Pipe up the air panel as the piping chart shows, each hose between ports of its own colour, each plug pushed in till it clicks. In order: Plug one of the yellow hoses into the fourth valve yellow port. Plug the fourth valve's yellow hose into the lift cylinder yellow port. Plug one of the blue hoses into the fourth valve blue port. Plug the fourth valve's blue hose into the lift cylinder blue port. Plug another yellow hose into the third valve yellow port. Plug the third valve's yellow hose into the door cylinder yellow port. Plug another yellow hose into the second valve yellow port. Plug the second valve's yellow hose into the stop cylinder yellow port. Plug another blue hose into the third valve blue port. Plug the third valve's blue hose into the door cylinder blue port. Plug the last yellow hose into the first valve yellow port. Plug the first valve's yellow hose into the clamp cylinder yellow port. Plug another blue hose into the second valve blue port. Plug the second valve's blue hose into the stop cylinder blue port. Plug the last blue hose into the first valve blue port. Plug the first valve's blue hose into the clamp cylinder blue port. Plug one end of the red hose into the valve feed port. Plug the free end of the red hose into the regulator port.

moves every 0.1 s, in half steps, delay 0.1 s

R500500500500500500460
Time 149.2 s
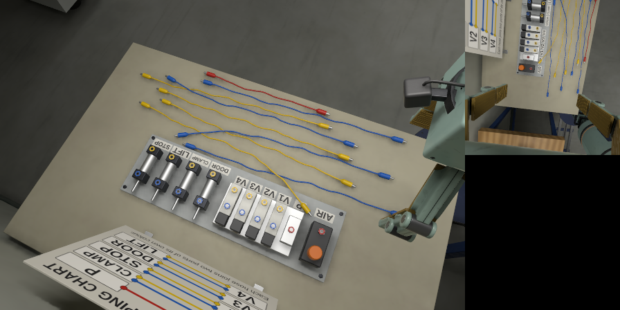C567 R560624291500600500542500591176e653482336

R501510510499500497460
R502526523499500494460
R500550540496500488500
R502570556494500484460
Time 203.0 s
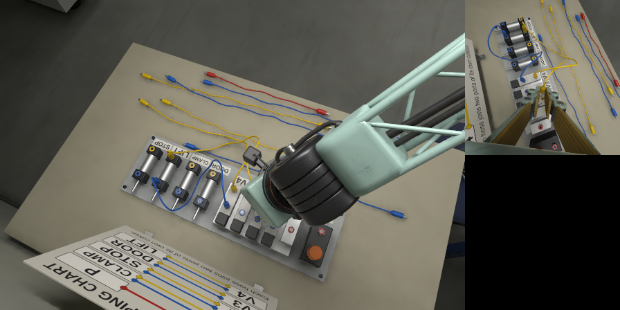C567 R501677299476593527576501565012e607526316

R492516495530490527500
R494522494530490527500
R499528494529490526500
R500530496527490525500
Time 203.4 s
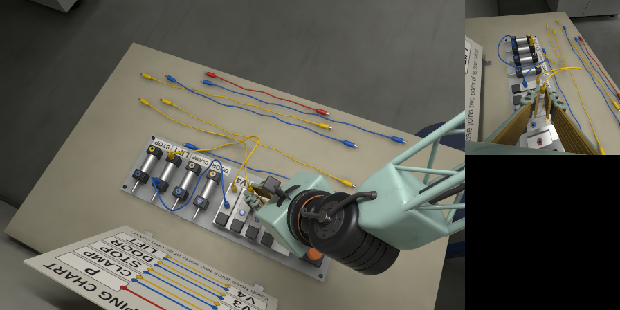C567 R500680298460583540571500570012e609529308

R500528496523492520500
R500522496516496513500
hold
hold
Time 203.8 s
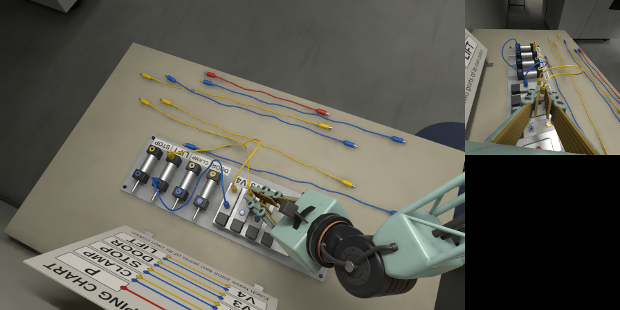C567 R501685297449571548568499573012e609536298

R500500500500500500500
hold
hold
R499504502
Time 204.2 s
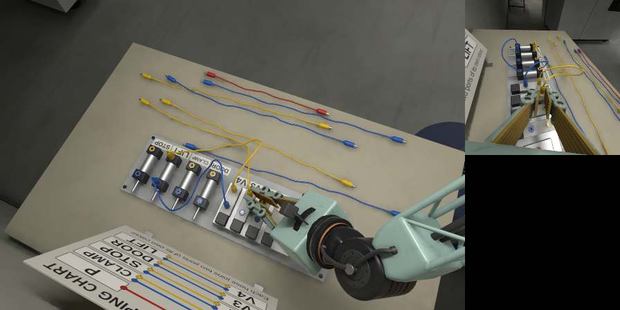C567 R500686297449571549568499573012e609537298

R499510502
R499514502
R500512500
R500512500
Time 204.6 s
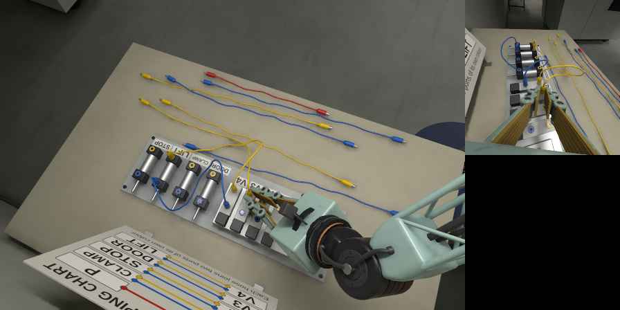C567 R500688297449571549568498573012e608538298

R502510501
hold
R500508500
R500508500
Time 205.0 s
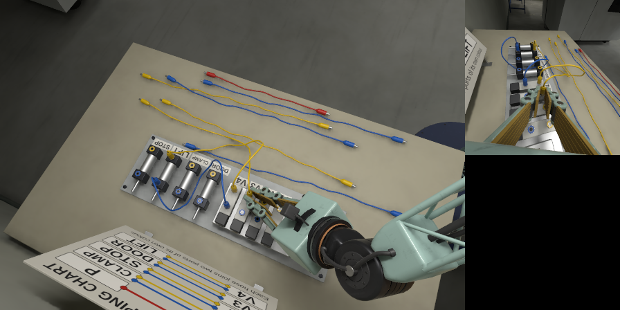C567 R500688297449570549568499573012e608539297

hold
R502508501
R500498500
R500488500
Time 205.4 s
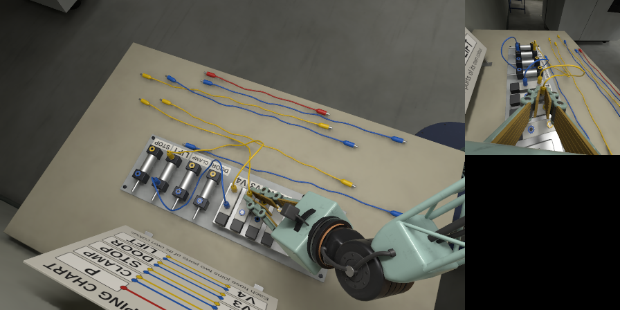C567 R500688297449571549568499573012e608539297

hold
R502494501
hold
hold
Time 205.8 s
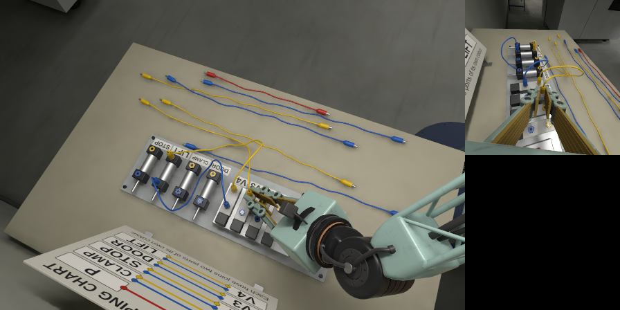C567 R500687297449571549568499573012e609537298

hold
R497502501
R496506502
R497510501
R498510499
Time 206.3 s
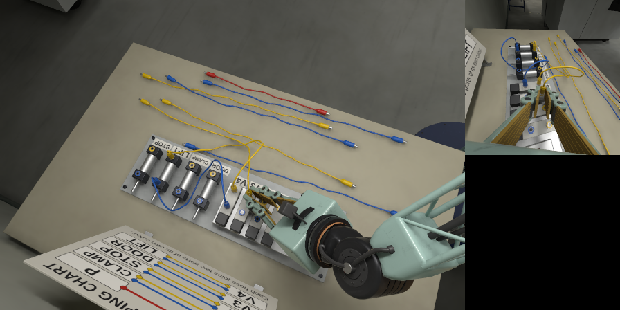C567 R500687298449571549568498573012e608538298

R500510500
R500510500
R500508500
hold
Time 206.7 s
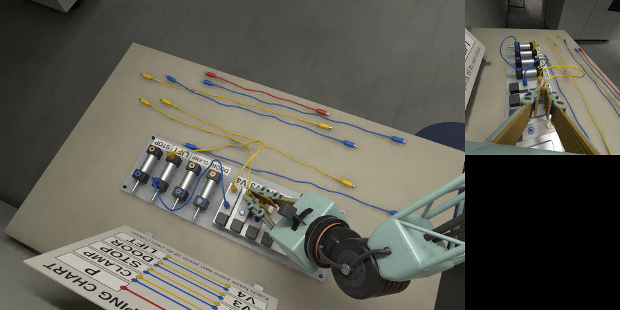C567 R500689298449571549568499573012e608539297

hold
R500508500
R500512500
R500518500
R500520500
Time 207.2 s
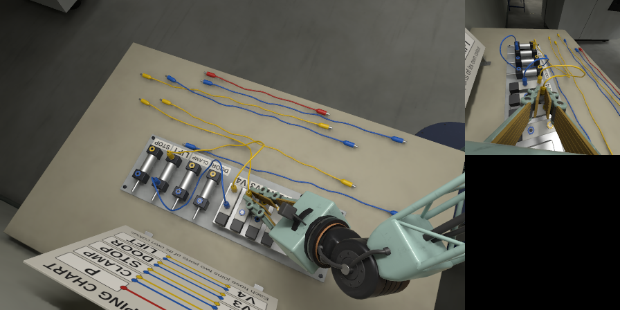C567 R500690298449571549568499573012e607540297

R500526500
R500528500
R500520500
hold
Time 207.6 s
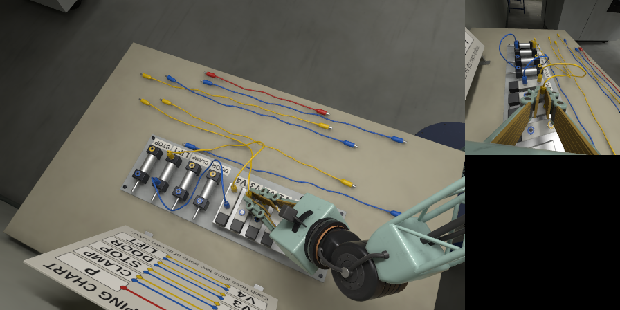C567 R500691298448569550568499573012e607542296

hold
R500510500
R500502500498500496510
R500500500498500496508
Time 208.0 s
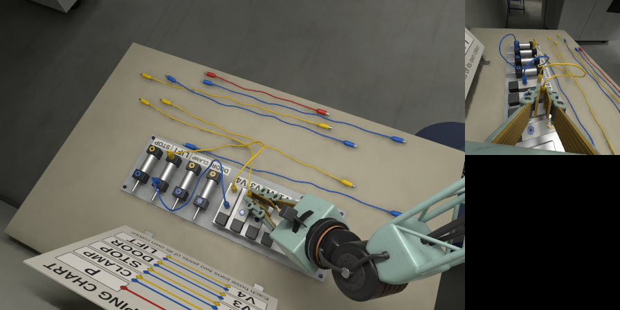C567 R500691298448570550568499573012e607541296

hold
hold
hold
R500498500
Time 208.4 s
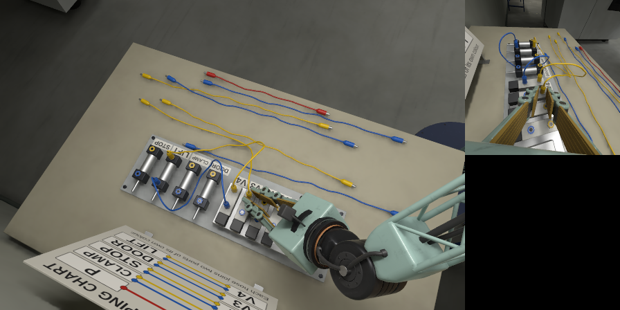C567 R500692298449571549568498573021e607541297

hold
hold
hold
R508482491498498499500
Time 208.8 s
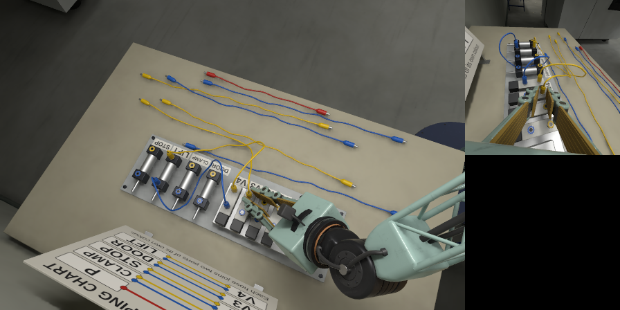C567 R500691298449571549568498573021e607541297

R515458484
R515424488496496495500
R502410501495492490500
R477404525496492488500
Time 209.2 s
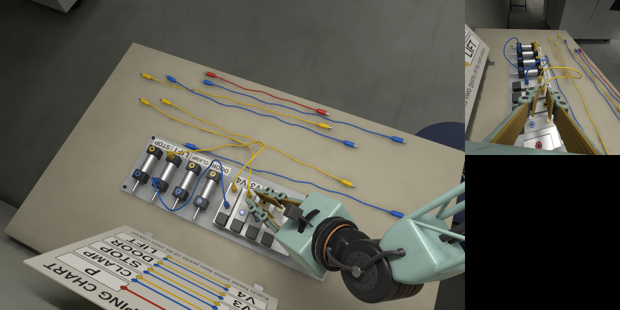C567 R502683295449572547567499575021e611534298

R456416543495494490500
R439436561495496492500
R432446568496496495500
R426462571497496498500
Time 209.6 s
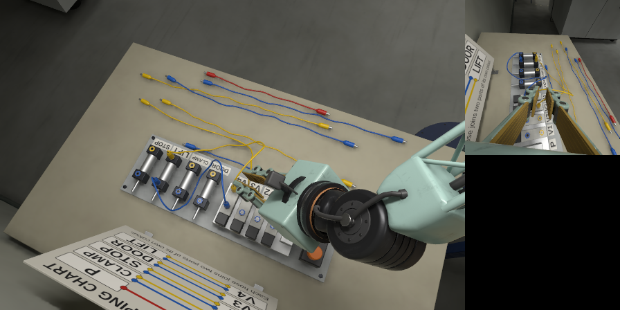C567 R494665303452577542563497578021e613522311

R423472574
R422482576499496502500
R422488576
R420494579
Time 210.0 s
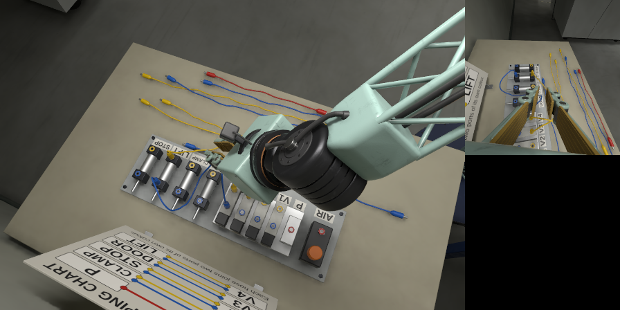C567 R478658319453579539561497579021e607523322

R421500578500496504500
R422508576
R421512578498496503506
R421518575499496502500
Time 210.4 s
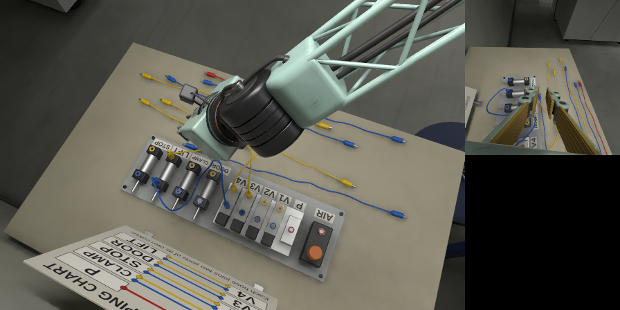C567 R460658337453580538559497580021e596532335

R423522579500496504500
R423528574500494504500
R422532576
R426538574500496504500
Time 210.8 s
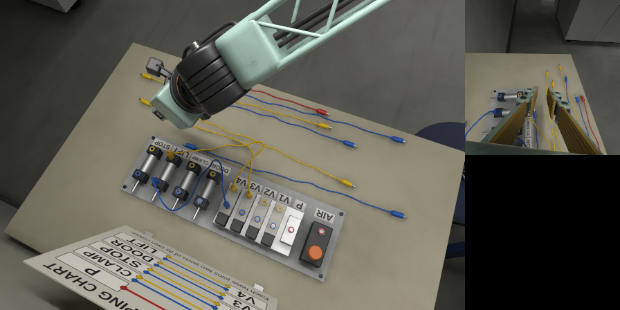C567 R443663353453581536557497582027e586545345

R428546570498494506500
R431554570
R432562565500494504500
R437572561500492504500
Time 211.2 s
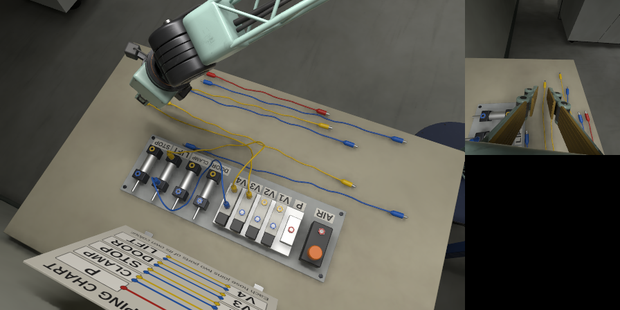C567 R430671367452581534556498583027e578557352

R444578557500492504500
R456588543500494504500
R467590529498496503500
R479572518
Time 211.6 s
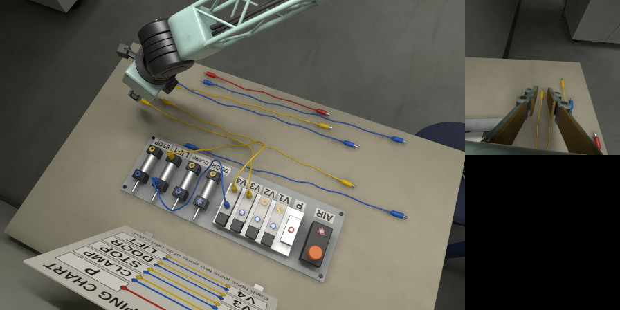C567 R419687378452582530552499585027e570577360

R490546508
R497522501501498503500
hold
hold
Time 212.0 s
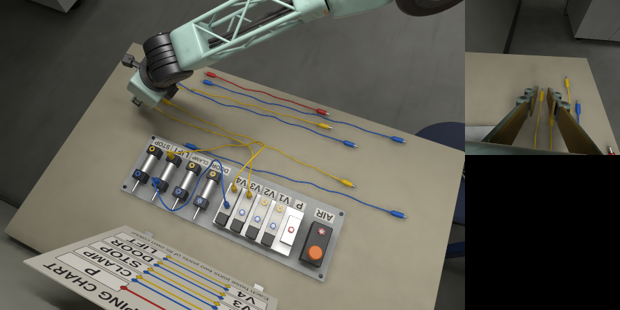C567 R416698380451582529551500586027e567587362

hold
R501514498500500500493
R503528499
R501530498
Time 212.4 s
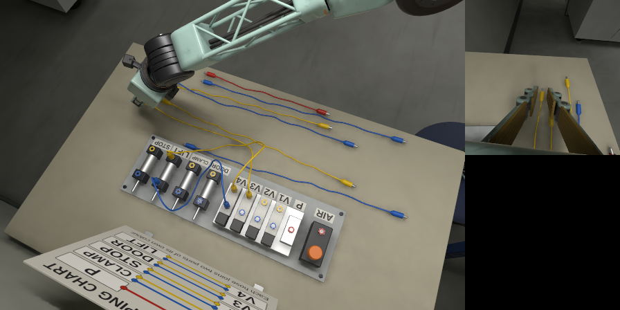C567 R416700380451582529551500586025e567588362

R500518500
R500508500
R500506500
R500504500
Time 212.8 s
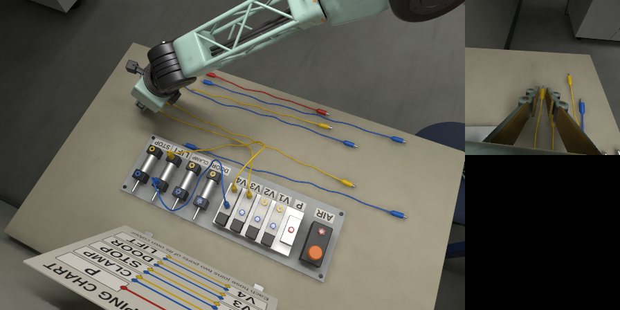C567 R416704380451582529551500586020e567590362

R500502500500500500480
hold
hold
hold
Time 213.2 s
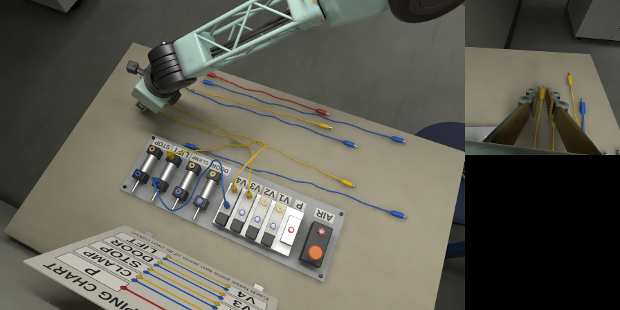C567 R416704380451582529551500586016e567590362

hold
hold
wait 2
R502476497498502499500
R504450493497504498500
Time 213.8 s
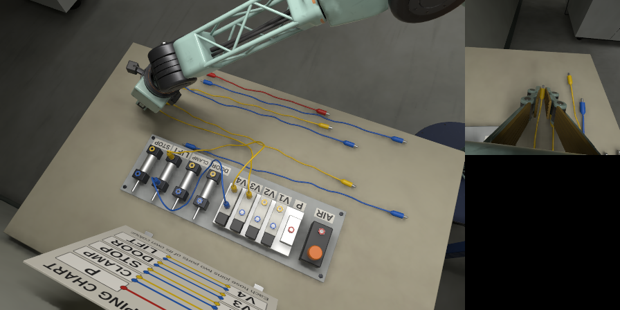C567 R416704380451582529551500586012e567590362

R516418482490508493500
R526406471482514488500
R538404460475516484500
R547412449470516480500
